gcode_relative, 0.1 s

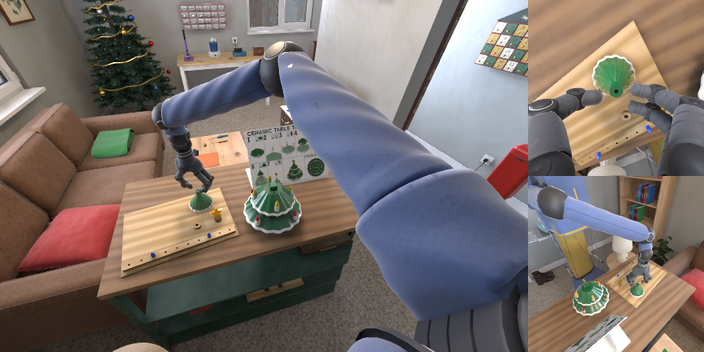R 900 -31 110, -4 -5 -100, -61 -79 6, 40, tips 0 -32 159, 15 30 160, -15 30 160. Camera 137 -36 785, 70 -29 -65, -38 -92 0

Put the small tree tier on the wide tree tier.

G91 G1 X0.5 Y-0.1 Z-6.7 A0.0 B0.0 C0.0 S40.1
